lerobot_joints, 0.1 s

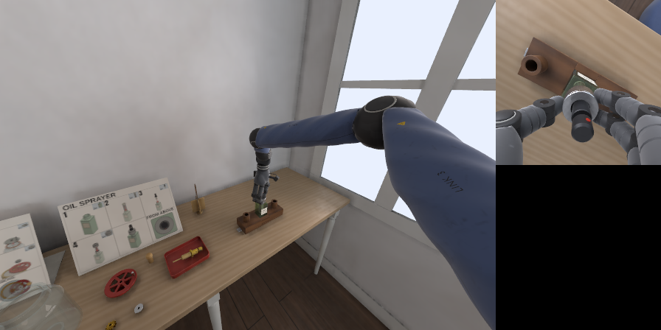R joints 109 -5 -120 69 -67 28 -3, 865 185 156, 0 0 -100, -98 22 0, 35, tips 0 -29 176, 15 30 178, -15 28 178. Torso joints 718. Base. Camera 146 28 715, 85 28 -44, 31 -95 0
{"j1.pos": 108.9, "j2.pos": -5.1, "j3.pos": -119.7, "j4.pos": 68.8, "j5.pos": -66.8, "j6.pos": 28.0, "j7.pos": -2.5, "grip.pos": 23, "thumb_x.pos": 0.0, "thumb_y.pos": -28.8, "thumb_z.pos": 175.5, "index_x.pos": 15.2, "index_y.pos": 29.7, "index_z.pos": 177.6, "middle_x.pos": -15.2, "middle_y.pos": 28.0, "middle_z.pos": 177.7, "t1.pos": 718.0, "forward.pos": 0.0, "left.pos": 0.0, "turn_left.pos": 0.0}

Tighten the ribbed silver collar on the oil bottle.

{"j1.pos": 107.8, "j2.pos": -4.7, "j3.pos": -117.6, "j4.pos": 68.4, "j5.pos": -69.0, "j6.pos": 26.5, "j7.pos": 17.8, "grip.pos": 13, "thumb_x.pos": 0.0, "thumb_y.pos": -2.6, "thumb_z.pos": 165.7, "index_x.pos": 15.2, "index_y.pos": 7.9, "index_z.pos": 170.6, "middle_x.pos": -15.2, "middle_y.pos": 7.1, "middle_z.pos": 171.3, "t1.pos": 718.5, "forward.pos": 0.0, "left.pos": 0.0, "turn_left.pos": 0.0}
